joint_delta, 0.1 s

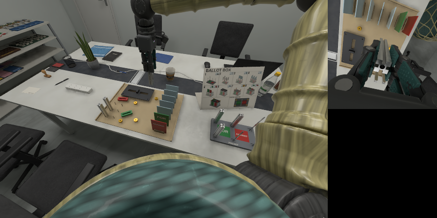R joints 130 37 65 111 -60 -81 5, 646 -89 393, 0 0 -100, -87 50 0, 21. Torso joints 617. Base. Head -15 51. Camera 124 -20 710, 61 -16 -78, -26 -97 0

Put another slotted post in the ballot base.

R518559490548493484492479 T501 B500500500 E500500
